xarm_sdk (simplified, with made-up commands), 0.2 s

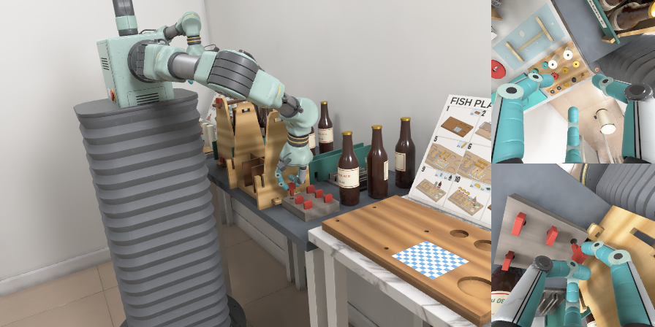R 347 -414 76, -1 27 -96, -1 96 27, 25, tips 0 17 120, 20 11 148, -19 10 148. L 347 318 349, 0 -3 -100, 0 -100 3, 63, tips 0 39 147, 34 -20 147, -34 -20 147. Base. Camera -226 -1399 538, 38 87 -31, 90 -43 -11
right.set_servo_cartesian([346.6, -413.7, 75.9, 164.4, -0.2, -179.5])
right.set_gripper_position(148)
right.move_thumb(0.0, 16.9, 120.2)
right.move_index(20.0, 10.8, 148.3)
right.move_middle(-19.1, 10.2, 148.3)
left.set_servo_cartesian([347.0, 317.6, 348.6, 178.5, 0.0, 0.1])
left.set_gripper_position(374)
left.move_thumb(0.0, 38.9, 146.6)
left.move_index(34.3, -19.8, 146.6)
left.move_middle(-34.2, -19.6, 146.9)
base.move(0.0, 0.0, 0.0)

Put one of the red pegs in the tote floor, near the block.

right.set_servo_cartesian([368.3, -396.5, 95.1, 158.5, 0.0, -179.5])
right.set_gripper_position(60)
right.move_thumb(0.0, 16.8, 120.2)
right.move_index(16.8, 10.2, 147.5)
right.move_middle(-15.7, 9.6, 147.2)
left.set_servo_cartesian([346.9, 317.8, 348.6, 178.5, 0.0, 0.1])
left.set_gripper_position(373)
left.move_thumb(0.0, 39.7, 146.3)
left.move_index(34.6, -20.4, 146.6)
left.move_middle(-34.7, -19.7, 146.9)
base.move(0.1, 0.0, 0.0)
